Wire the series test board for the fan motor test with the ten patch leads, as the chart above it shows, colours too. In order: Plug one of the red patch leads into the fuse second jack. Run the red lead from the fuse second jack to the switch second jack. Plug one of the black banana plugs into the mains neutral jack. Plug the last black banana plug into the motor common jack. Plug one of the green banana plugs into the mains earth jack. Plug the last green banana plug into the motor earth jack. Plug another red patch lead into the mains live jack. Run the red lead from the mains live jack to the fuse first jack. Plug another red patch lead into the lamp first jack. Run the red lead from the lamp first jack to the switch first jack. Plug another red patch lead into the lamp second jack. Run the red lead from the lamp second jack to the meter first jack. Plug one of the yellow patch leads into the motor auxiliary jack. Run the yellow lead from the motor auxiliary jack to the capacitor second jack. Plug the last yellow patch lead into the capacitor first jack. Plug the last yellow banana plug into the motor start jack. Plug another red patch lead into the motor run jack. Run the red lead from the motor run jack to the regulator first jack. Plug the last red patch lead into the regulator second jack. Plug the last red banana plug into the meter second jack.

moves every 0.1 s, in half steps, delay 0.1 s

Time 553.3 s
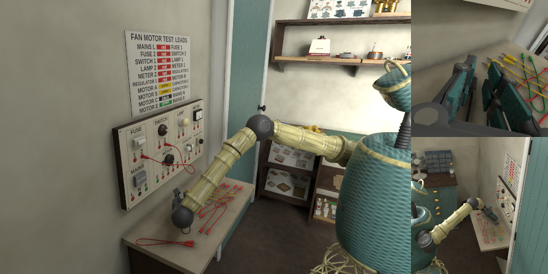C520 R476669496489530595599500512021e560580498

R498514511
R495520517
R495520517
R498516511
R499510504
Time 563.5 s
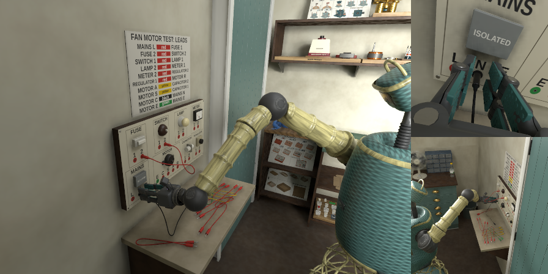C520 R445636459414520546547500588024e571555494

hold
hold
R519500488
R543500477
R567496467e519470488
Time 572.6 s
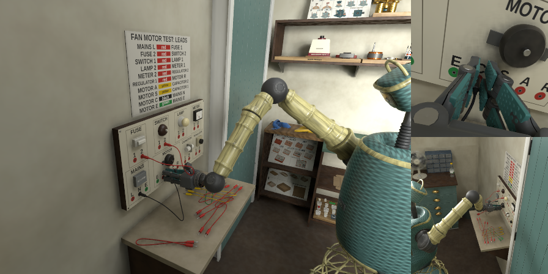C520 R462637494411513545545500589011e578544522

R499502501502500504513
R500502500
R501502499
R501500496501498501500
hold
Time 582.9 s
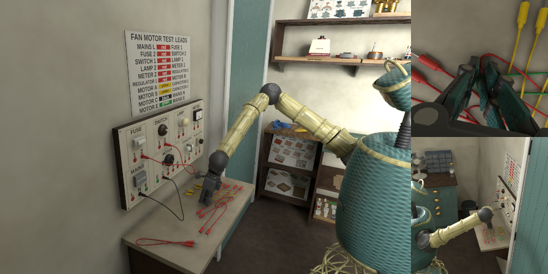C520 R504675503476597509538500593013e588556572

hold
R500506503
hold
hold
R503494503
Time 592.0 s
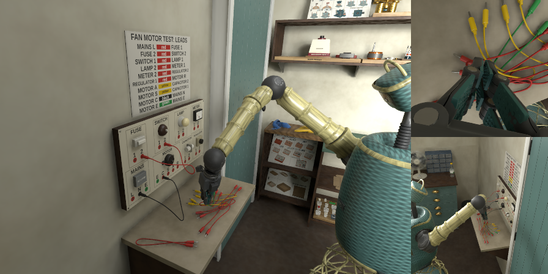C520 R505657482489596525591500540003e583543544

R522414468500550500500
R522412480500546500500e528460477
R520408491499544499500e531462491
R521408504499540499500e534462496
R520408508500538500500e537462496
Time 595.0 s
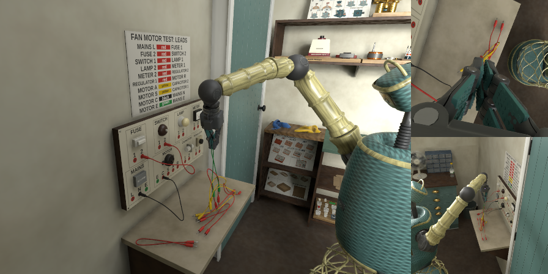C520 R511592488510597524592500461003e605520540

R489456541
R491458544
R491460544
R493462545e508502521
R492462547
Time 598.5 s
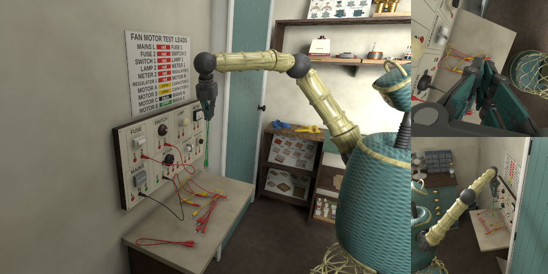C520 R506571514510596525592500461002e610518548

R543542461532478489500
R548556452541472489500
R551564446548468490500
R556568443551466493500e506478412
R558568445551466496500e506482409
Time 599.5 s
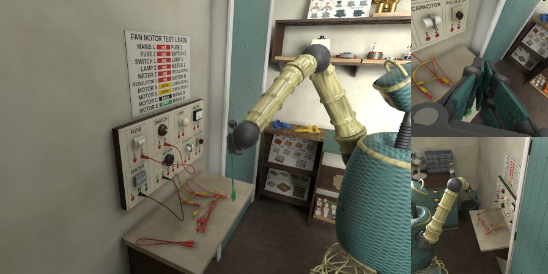C520 R532600489491553585599500510002e614509511

R505502494503498500495
R499500499499502499500
hold
R500500500500500500500
hold
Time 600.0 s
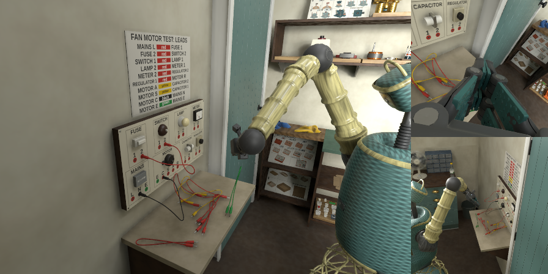C520 R534601488490550586599500512000e614509509

R501500501
hold
R500500500
hold
hold
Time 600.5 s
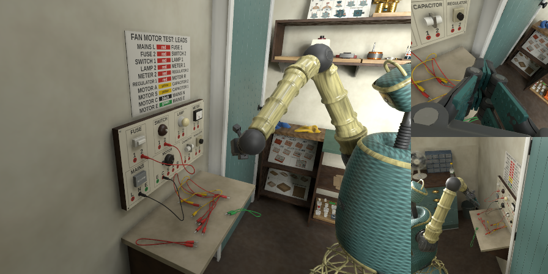C520 R535601488489550586599500513000e614509509

hold
hold
hold
hold
hold
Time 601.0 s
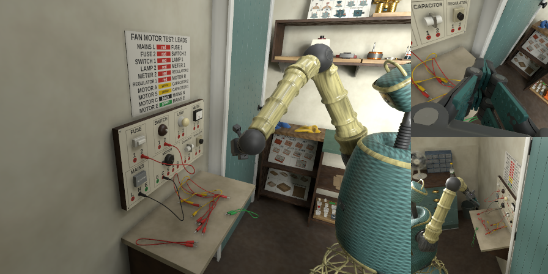C520 R535601488489550586599500513000e614509509

hold
hold
hold
hold
hold
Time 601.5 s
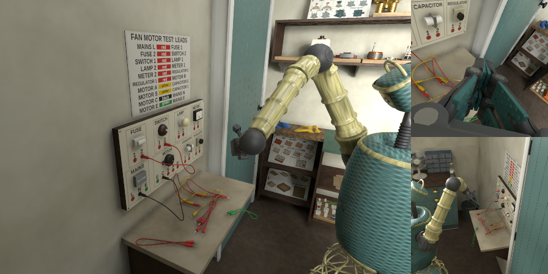C520 R535601488489550586599500513000e614509509

hold
hold
hold
hold
R500502500497496500510
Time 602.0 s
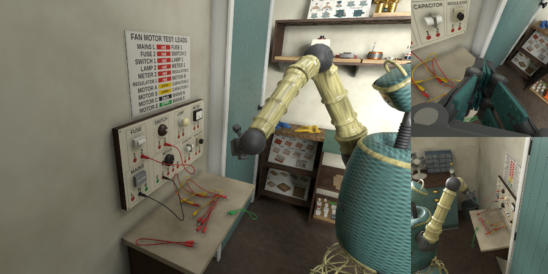C520 R535601488489550586599500513000e614509509

R497518503484482496509
R496534507470466491517
R496546510460452487500e521498621
R496552510456446483500
R496556504457440476509
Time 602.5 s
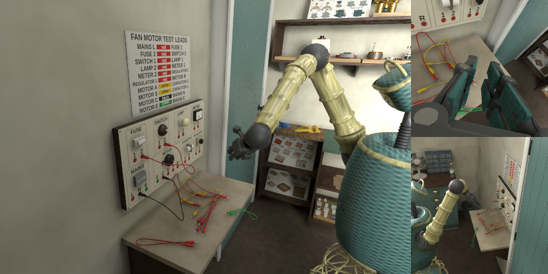C520 R534608489474566571594499535018e617508525

R494562503459432470500e501548660
R493566499462424467506e489570660
R496566493469420463500e473594654
R497568489478414462503e460608630
R495570485485412464500e452608598
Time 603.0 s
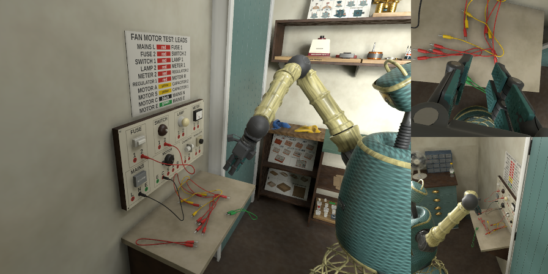C520 R532624489467592522553498585033e614523566

R498568482492412465503e444604568
R499574480498412468500e436598539
R497586480502412469500e430592513
R498602484505426474500e429584494
R498610487505446483500e437572485
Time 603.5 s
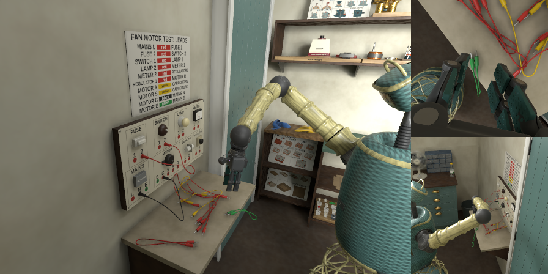C520 R532645484492600498473499596040e599550581

R500592494503472491500e457550487
R501564499501492499503e476530494
R503530500
hold
hold
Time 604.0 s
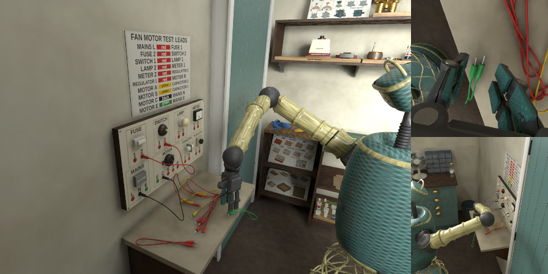C520 R532665483500600500449500586043e588562578

hold
hold
hold
R499522499500498500497
R497544497500494500495
R499548499
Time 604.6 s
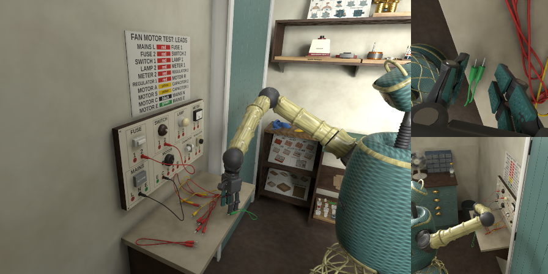C520 R532669483500600500449500586038e588563578

R499536499e487522499
R501526499
R500518500
hold
hold
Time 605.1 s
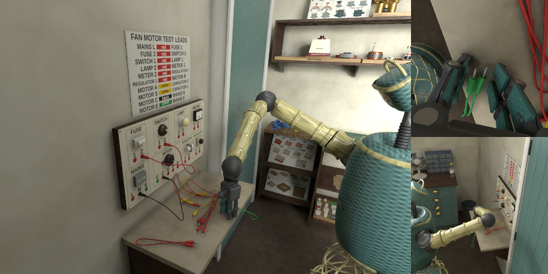C520 R531677483500600500447500585038e584567577

R501500501500500500480
R500500500
hold
hold
hold
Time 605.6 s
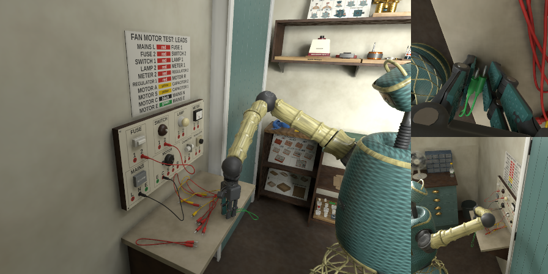C520 R531677483500600500447500585022e584567577

hold
R500500500500500500506
hold
hold
hold
hold
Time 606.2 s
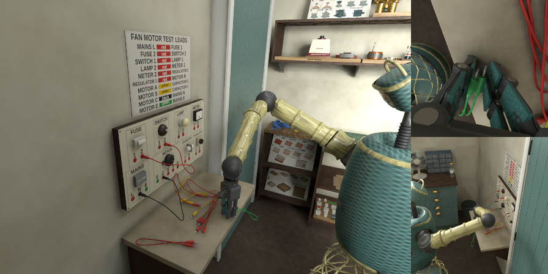C520 R531677483500600500447500585022e584567577

hold
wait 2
R493486510500514500500
R488472524500532500500
R496468545500548500500
R509476561500560500504e542478540
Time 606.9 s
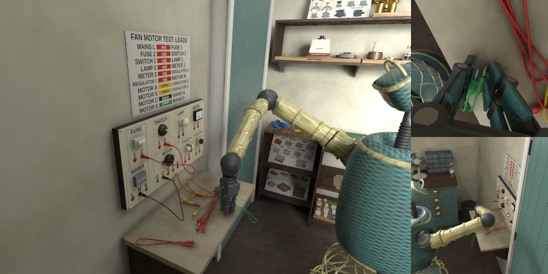C520 R530673487500600500462500593022e586565578

R516484567500566500500e547480544
R519490570500568500500e548480542
R521492572500568500500e551480542
R522494573500566500500e552480541
R521494574501566499500e552482538
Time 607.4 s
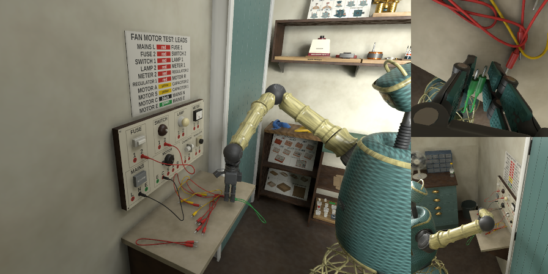C520 R534670505500600499524501597021e599560590

R521494577501568499500e554486539
R515496580501566501500e554490539
R512498583501564501500e552492538
R507502583501558499500e548498534
R498504584501552499500e542504531
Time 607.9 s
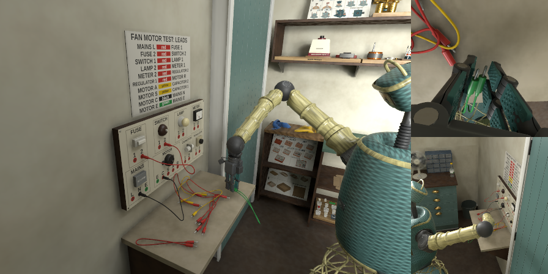C520 R539669528500600500576501565021e614556601

R491508582500542500500e536506529
R485512580501534501500e528512526
R477518577503522500500e516520524
R471524572501510499500
R475524553
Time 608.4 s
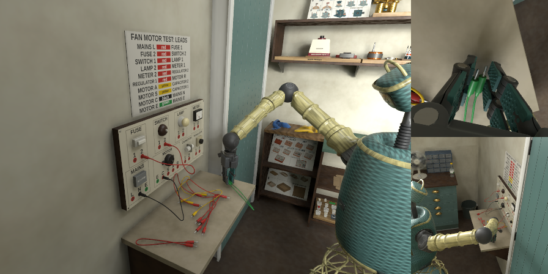C520 R535673550500600500593500538021e623560610

R483522536501498501500
R492512517
R497504503
hold
hold
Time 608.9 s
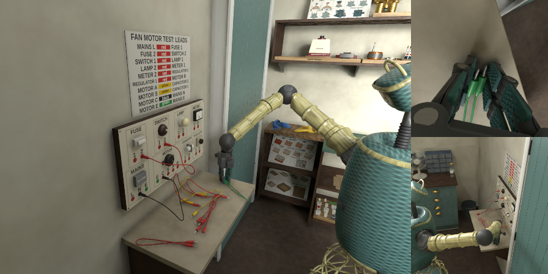C520 R532677557500600500593500538021e623563611

hold
hold
R500498497
R500496497
hold
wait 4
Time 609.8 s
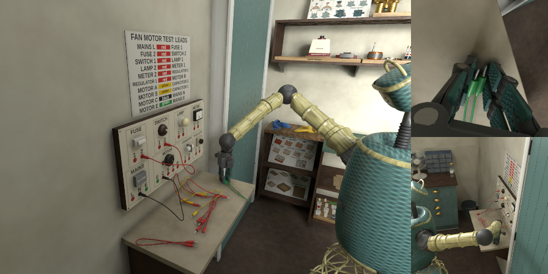C520 R532676556500600500593500538021e623563611

hold
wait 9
R501500499500500500510
hold
hold
hold
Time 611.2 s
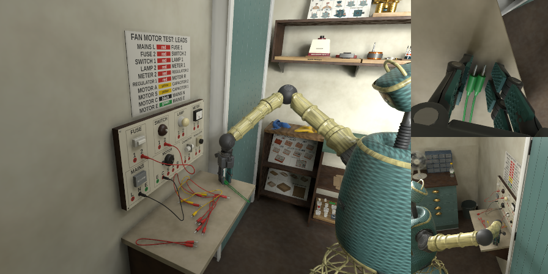C520 R532677556500600500593500538031e623563611

R499496499
R500486500
R500476503
R496478519
R491486536500500500494e516510515
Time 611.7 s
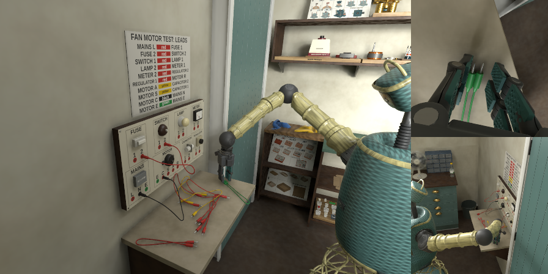C520 R532673557500600500593500538031e624562611

R487498546e515516517
R489504544e510514512
R494504527e504510507
hold
hold
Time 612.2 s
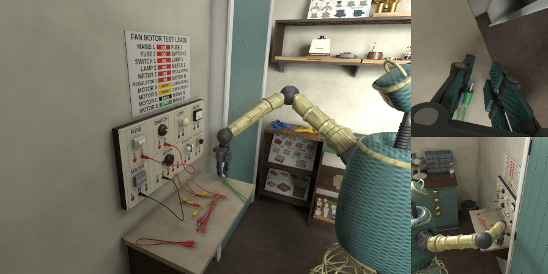C520 R529673567500600500593500538025e628565615

hold
hold
hold
R494508500500498500490
R489514500500496500500
R490518499
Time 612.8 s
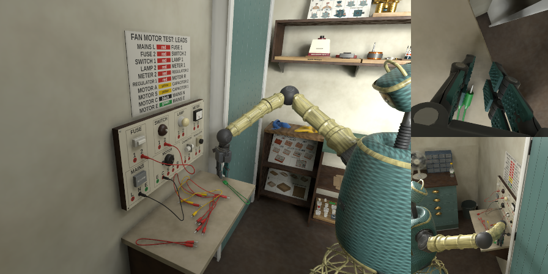C520 R529673567500600500592500538025e627565615

R497514497
R505508489
R509502478
R513498471
R513498468
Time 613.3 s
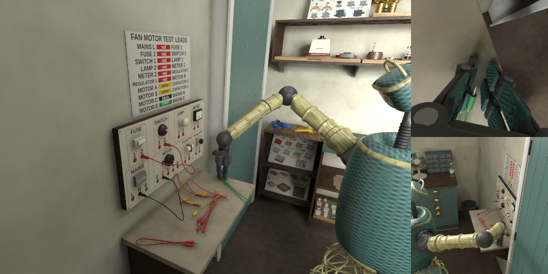C520 R529677564500600500592500540015e625566613

R513498471
R511500477e497500497
R505498486
hold
hold
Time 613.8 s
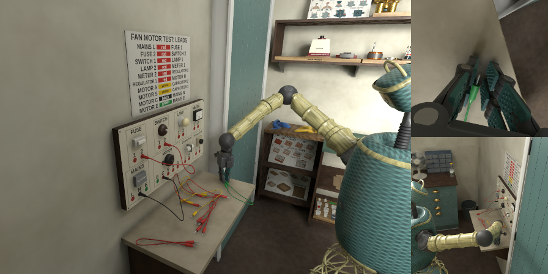C520 R532677558500600500592500540015e624564612

R501500499500500500484
hold
R500500500
hold
hold
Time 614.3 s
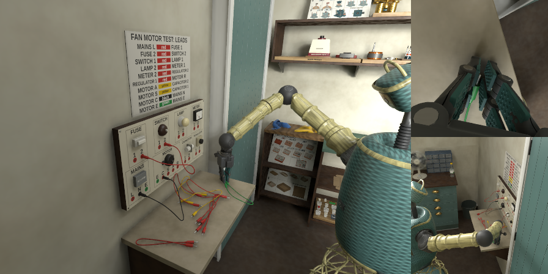C520 R532677558500600500592500540010e624564612

hold
R496490504500498500500
R490482510500496500500
R481480512503482500500
R469484512503468500500
